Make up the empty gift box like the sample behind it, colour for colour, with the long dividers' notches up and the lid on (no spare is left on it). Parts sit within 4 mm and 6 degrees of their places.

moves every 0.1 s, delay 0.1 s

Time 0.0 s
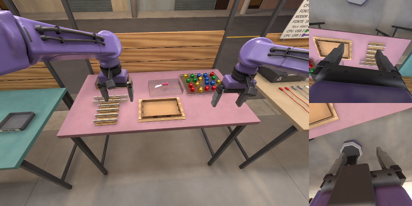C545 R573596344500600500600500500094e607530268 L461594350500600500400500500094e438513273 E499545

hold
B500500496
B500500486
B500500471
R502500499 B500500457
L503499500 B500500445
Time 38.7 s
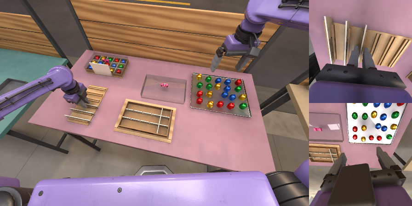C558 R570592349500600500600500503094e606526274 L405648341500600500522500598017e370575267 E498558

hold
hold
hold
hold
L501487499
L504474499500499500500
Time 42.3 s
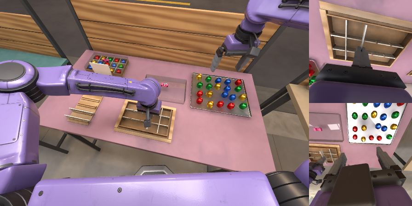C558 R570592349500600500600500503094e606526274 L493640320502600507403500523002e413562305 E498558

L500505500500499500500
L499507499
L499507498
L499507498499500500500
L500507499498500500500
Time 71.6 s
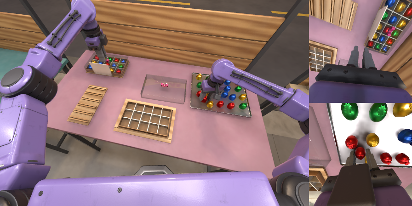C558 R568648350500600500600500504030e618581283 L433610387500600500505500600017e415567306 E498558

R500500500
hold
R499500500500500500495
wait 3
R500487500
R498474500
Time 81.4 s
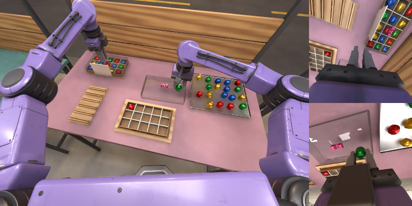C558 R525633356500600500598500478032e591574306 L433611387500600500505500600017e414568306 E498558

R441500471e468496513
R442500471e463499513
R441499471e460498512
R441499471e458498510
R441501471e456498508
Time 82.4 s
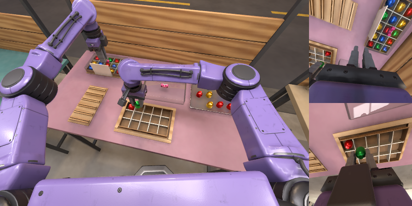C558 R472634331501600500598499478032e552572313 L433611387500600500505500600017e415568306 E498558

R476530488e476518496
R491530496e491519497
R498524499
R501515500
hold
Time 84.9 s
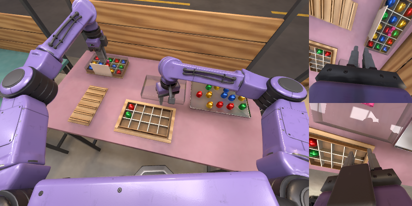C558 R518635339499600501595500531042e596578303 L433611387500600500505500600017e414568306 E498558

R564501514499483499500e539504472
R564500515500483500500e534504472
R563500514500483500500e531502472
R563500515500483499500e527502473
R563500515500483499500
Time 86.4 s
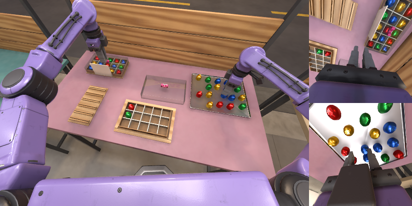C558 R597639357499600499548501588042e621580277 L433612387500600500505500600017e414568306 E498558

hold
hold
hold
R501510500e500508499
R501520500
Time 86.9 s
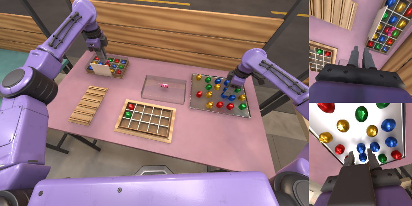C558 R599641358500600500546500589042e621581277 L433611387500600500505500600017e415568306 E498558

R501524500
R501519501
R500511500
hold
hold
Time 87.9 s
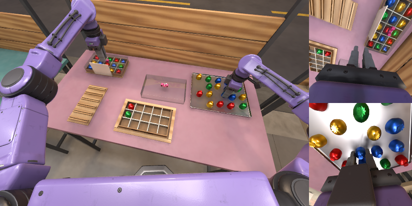C558 R600648358500600500546500589030e621583277 L433610387500600500505500600017e415567306 E498558

hold
R500500500500500500495
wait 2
R500486500
R498473499500502500500
R485461495500507500500
R468461489499512500500
R451470484499515500500e499493503
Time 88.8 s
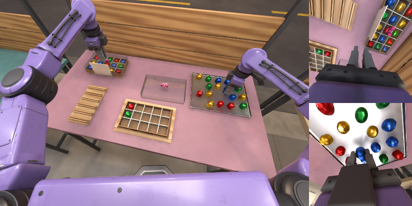C558 R595637357500600501552499585030e622579277 L433610387500600500505500600017e415567306 E498558

R442481482499517500500e496498507
R436491480499517500500
R434496480499517501500
R434499479500517501500
R434499479500517501500e485498521
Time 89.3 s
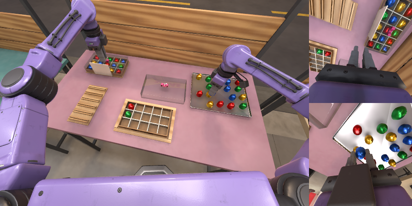C558 R568632348500600500573500569030e619577282 L433610387500600500505500600017e415567306 E498558

R434500478500517500500e481501524
R434500479500517500500e477501527
R434501479500517500500e475498528
R435500479500517501500e471497529
R435499479500517501500e468495529
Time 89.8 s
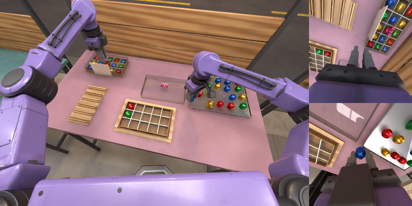C558 R538632339501600500588499547030e609577294 L433610387500600500505500600017e415567306 E498558

R435499479500517501500e462494530
R435500479500517501500e459494529
R435500479500517501500e453494528
R435499480500517501500e451494525
R435499480500517501500e446491523
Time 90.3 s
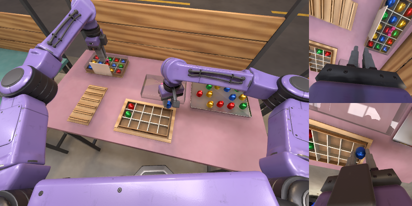C558 R509632330501600500597499523030e590574307 L433610387500600500505500600017e415567306 E498558

R434499479500517501500e445492519
R435500479500517501500e441492515
R434500479500517501500e439494511
R435503480500517501500e437496506
R435506480501517501500e438499502
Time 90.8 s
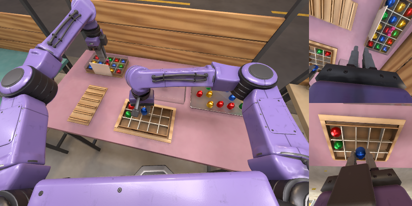C558 R480633321501600499600499496030e563571313 L433611387500600500505500600017e415568306 E498558

R439511481501516501500e440501496
R453521485501513501500e454508495 Le501502501
R470531491500509501500e471516495
R486530496e487517497
R496525499e495516498
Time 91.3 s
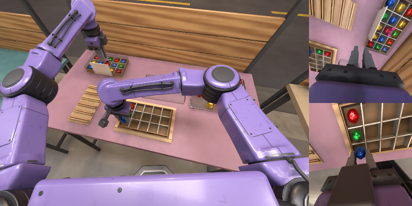C558 R461642315501600500598499478030e544574312 L433610387500600500505500600017e415568306 E498558

R500514501
hold
hold
hold
hold
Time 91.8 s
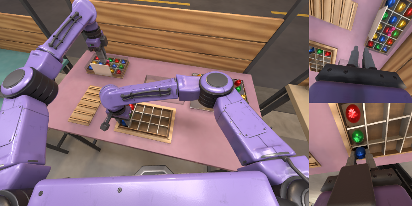C558 R461647315500600500598500478030e544578311 L433612387500600500505500600017e415568306 E498558

R501500500500500500510
R501500500500500500507
R501498500
R502488501
R507476502500500500505
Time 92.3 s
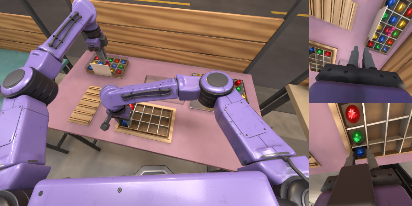C558 R461645315500600500598500478037e544577312 L433611387500600500505500600017e415568306 E498558

R524472506e526482506
R543475510e543486507
R557483513e556492504
R563490514e560495501
R564496515e562497495
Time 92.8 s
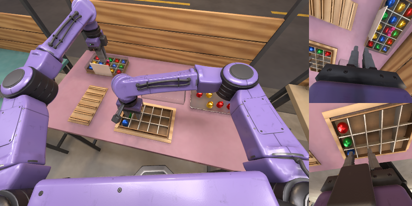C558 R479636319499600500598501478042e562571313 L433611387500600500505500600017e414568306 E498558

R564498515e561499491
R564500515e558501487
R564500515e557502483
R564500515e555502479
R564500515e552502475
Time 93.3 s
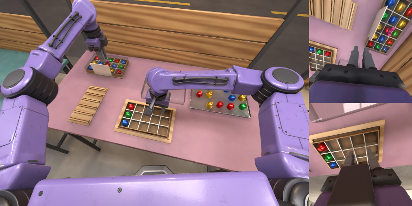C558 R507635326499600500598501478042e589572307 L433611387500600500505500600017e415568306 E498558

R564500515e550501472
R564501515e547501469
R564501515e543503467
R564501515e539503466
R565501515e534503466
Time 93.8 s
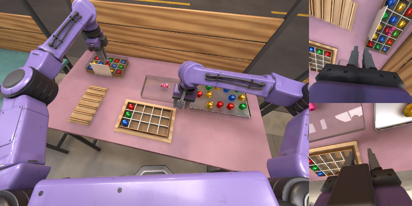C558 R535635333499600500598501478042e610573293 L433612387500600500505500600017e415568306 E498558

R565501515e530503466
R564502515
R562503514
R558506513
R552508512
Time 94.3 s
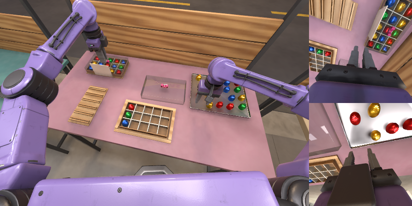C558 R563637339499600500598500478042e621574279 L433612387500600500505500600017e414569306 E498558

R540512509
R526513506
R512510503e502506496
hold
hold
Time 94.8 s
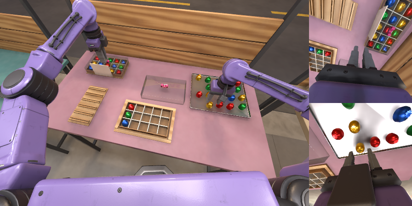C558 R575641342500600500598500478042e624575274 L433611387500600500505500600017e414568306 E498558

hold
R500500500
R500502500
R500510499
R499519499
R499522499
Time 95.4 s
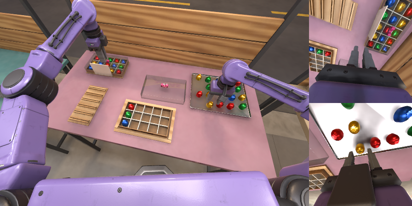C558 R575644342500600500598500478042e623575275 L433611387500600500505500600017e415568306 E498558

R499519499
R500511500
hold
R500501500
hold
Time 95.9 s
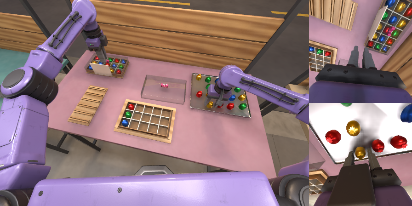C558 R575649342500600500598500478042e623576275 L433611387500600500505500600017e415568306 E498558

R500500499500500500484
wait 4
R500500500500500500494
hold
hold
R500486500
R497472500
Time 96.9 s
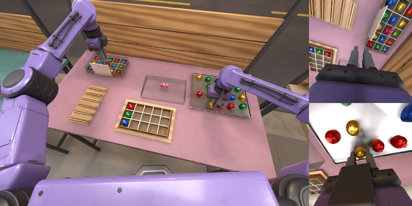C558 R575648341500600500598500478031e623576275 L433611387500600500505500600017e415568306 E498558

R484461500
R466461498e492492514
R449470497e485495525
R438481496
R433492495
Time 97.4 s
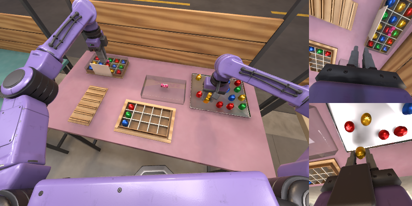C558 R559634341500600500598500478031e619573282 L433612387500600500505500600017e414569306 E498558

R432496495
R432499495e464497538
R432499495e460500537
R432500495e456501535
R431499495e454500532
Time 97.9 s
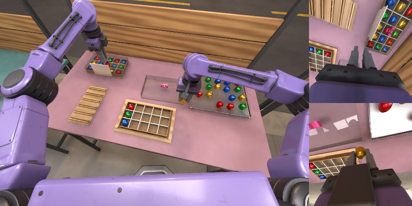C558 R529633339501600499598499478031e602571299 L433611387500600500505500600017e414568306 E498558

R431500495e450498529
R431500495e447499526
R432501495e444498522
R432502496e442501518
R432506496e439503514
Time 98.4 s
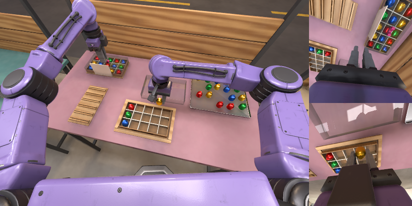C558 R498633336501600499598499478031e577570311 L433611387500600500505500600017e415568306 E498558

R435511496e440507509
R450522497501500501500e453514504
R468531498e469518501
R486531499e487520499
R496525500
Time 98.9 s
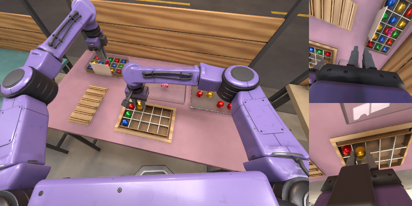C558 R478642335501600499598499478031e558575313 L433611387500600500505500600017e415568306 E498558

R501515501
hold
hold
R500500500
hold
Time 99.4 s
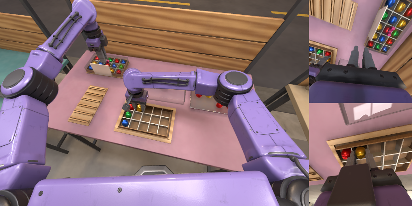C558 R478647335500600500598500478031e558578313 L433611387500600500505500600017e415568306 E498558

R500500500500500500510
R500500500500500500506
R500498500
R503487500
R509475501
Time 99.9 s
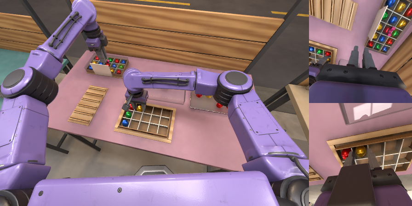C558 R478645335500600500598500478041e558577313 L433611387500600500505500600017e415568306 E498558

R527471504500500500510e528483500
R545476506e544489497
R559484508500500500505e554492494
R565490509e556496489
R567496509e556498485
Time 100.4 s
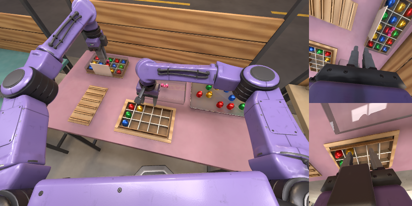C558 R497635338499600501598501478042e577572311 L433611387500600500505500600017e415568306 E498558

R567499508e554501481
R566500508499500499500e551501478
R567500509e548503475
R567500509e546502472
R567501509e543501470
